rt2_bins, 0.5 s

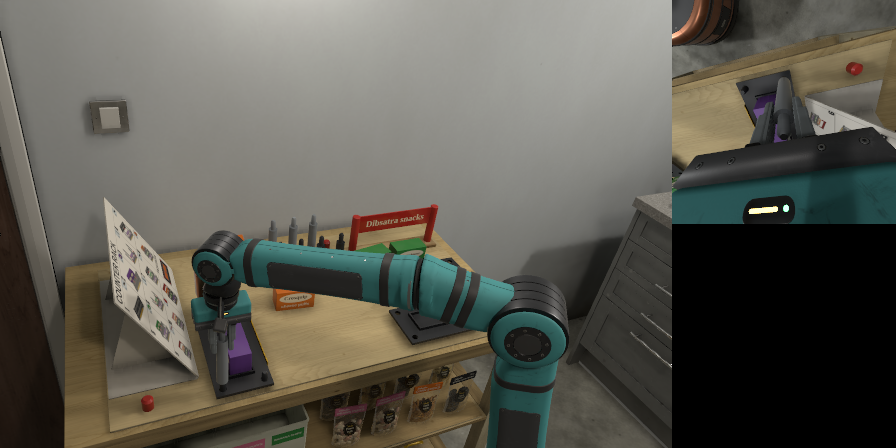R 409 550 159, 0 0 -100, -12 99 0, 24. Camera -411 614 985, 80 -28 -53, -26 -96 10

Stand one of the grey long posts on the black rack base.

0 129 128 118 128 128 128 216
